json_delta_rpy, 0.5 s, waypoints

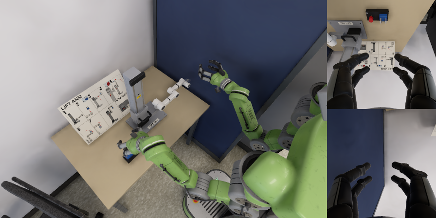R 585 -192 1144, 98 -17 -11, 17 98 0, 48, tips 18 -32 146, 18 32 147, -18 32 147, -18 -32 147. L 517 363 1085, 65 6 -76, -10 100 0, 58, tips 18 37 146, 18 -37 147, -18 -37 147, -18 37 147. Base. Camera 165 486 1860, 41 -37 -83, -65 -76 2

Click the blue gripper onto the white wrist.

{"right": {"position": {"x": -0.1, "y": -0.4, "z": -121.4}, "index": {"index_x": 0.0, "index_y": 0.0, "index_z": 0.1}, "middle": {"middle_x": 0.0, "middle_y": 0.0, "middle_z": 0.1}, "ring": {"ring_x": 0.0, "ring_y": 0.3, "ring_z": 0.1}}, "left": {"position": {"x": -0.4, "y": -1.1, "z": -122.5}, "thumb": {"thumb_x": 0.0, "thumb_y": 0.2, "thumb_z": 0.0}, "index": {"index_x": 0.0, "index_y": -0.3, "index_z": 0.0}, "middle": {"middle_x": 0.0, "middle_y": -0.3, "middle_z": 0.0}, "ring": {"ring_x": 0.0, "ring_y": 0.3, "ring_z": 0.0}}, "base": {"forward": 0.0, "left": -0.2, "turn_left": 0.0}}
